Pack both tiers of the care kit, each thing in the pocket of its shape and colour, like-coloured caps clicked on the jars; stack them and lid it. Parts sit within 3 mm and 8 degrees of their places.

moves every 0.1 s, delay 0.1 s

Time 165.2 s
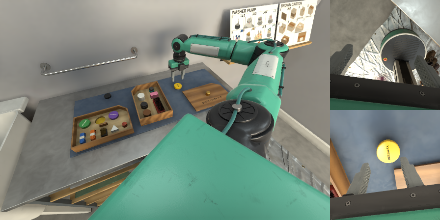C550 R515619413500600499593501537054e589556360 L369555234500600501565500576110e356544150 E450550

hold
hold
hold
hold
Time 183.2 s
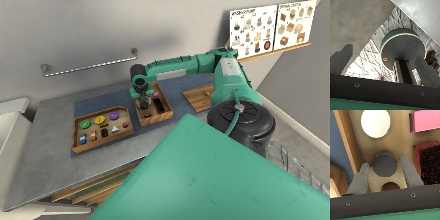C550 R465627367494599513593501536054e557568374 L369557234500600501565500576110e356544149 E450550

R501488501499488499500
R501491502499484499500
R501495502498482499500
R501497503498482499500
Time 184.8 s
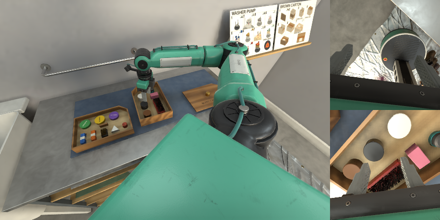C550 R470617372495600500515500599054e563563373 L369556234500600501565500576110e356544149 E450550

R502497504500482498500
R502498503500482498500
R502498503500483499500
R502498503501483499500
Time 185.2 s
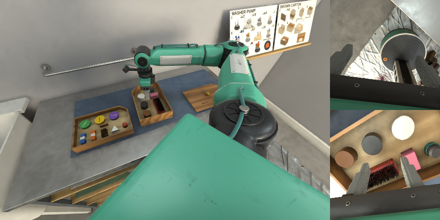C550 R472616373497600500488500599054e564562373 L369556234500600501565500576110e356544149 E450550

R502497504501483498500
R501498503500486498500
R500499502500490499500
R500500501500494499500
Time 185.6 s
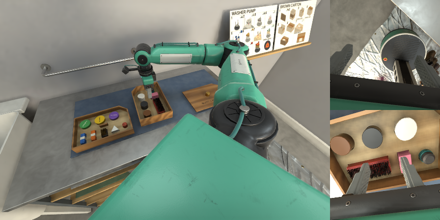C550 R473614375499600500467500594054e564562373 L369556234500600501565500576110e356544149 E450550

hold
hold
hold
hold
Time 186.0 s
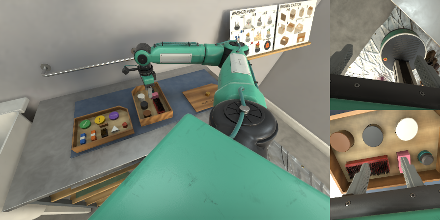C550 R473614375500600500465500594054e564562373 L369556234500600501565500576110e356544149 E450550

hold
hold
hold
R495502497500502500505
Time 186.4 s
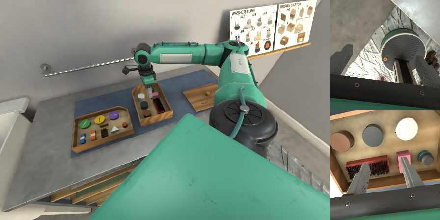C550 R473614375500600500465500594054e564562373 L369556234500600501565500576110e356544149 E450550

R491502494500506500500
R485502490500511500497
R481503487500514500500
R478504484500516500500
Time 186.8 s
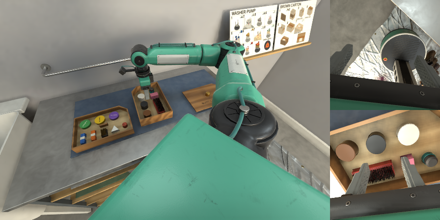C550 R468615371500600500479500598056e558563375 L369556234500600501565500576110e356544149 E450550

R477504484500517500500e487498504
R476503484500517500500e486497504
R476502484500518500500e484501503
R476503483500518500500
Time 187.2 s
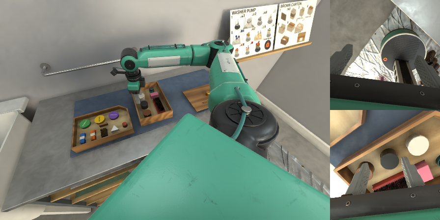C550 R458615363500600500506500600056e548564377 L369556234500600501565500576110e356544149 E450550

R477504483500517500500
R477504484500517500500
R477504484500517500500
R476503483500517500500
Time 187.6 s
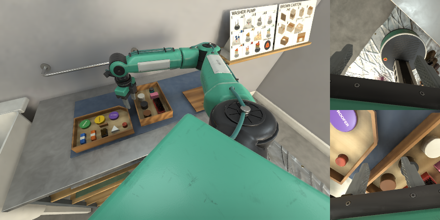C550 R449616356500600500532500595056e536566378 L369556234500600501565500576110e356544149 E450550

R476503483500517500500
R476504484500517500500
R477504484500517500500
R477503484500517500500
